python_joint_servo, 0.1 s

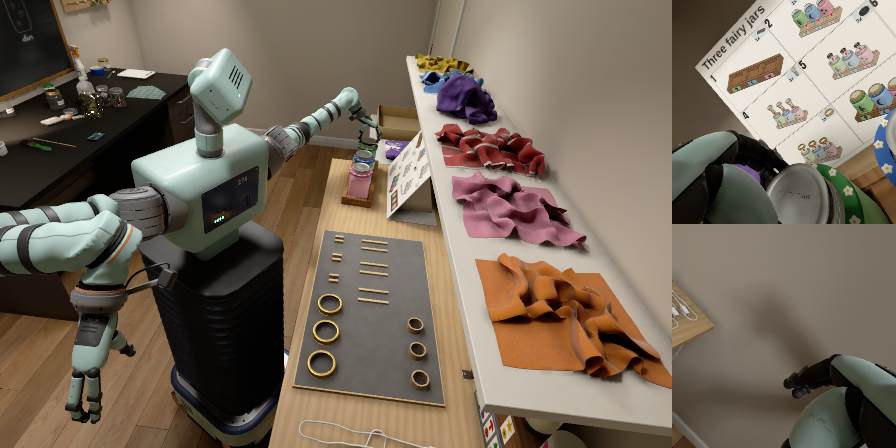R joints 113 117 -84 127 -145 125 -136, 358 -459 322, 0 0 -100, 50 -87 0, 81, tips 13 -10 103, 18 89 104, 3 90 105. L joints -36 58 84 59 102 -96 -4, 34 821 158, 4 -2 -100, -76 -65 -2, 63, tips 13 0 104, 18 -75 105, 4 -76 105. Torso joints 253. Base. Camera 758 -533 852, -42 67 -61, 81 58 7
right.servo_j([1.966, 2.037, -1.471, 2.220, -2.539, 2.190, -2.372])
right.gripper.move(0.081)
right.move_thumb(0.013, -0.010, 0.103)
right.move_index(0.018, 0.089, 0.104)
right.move_middle(0.003, 0.090, 0.105)
left.servo_j([-0.622, 1.015, 1.468, 1.033, 1.786, -1.679, -0.076])
left.gripper.move(0.063)
left.move_thumb(0.013, 0.000, 0.104)
left.move_index(0.018, -0.075, 0.105)
left.move_middle(0.004, -0.076, 0.105)
torso.move(0.253)
base.move(0.000, 0.000, 0.000)

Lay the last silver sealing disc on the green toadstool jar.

left.servo_j([-0.614, 1.006, 1.461, 1.033, 1.779, -1.670, -0.084])
left.gripper.move(0.061)
left.move_thumb(0.013, -0.002, 0.104)
left.move_index(0.018, -0.074, 0.105)
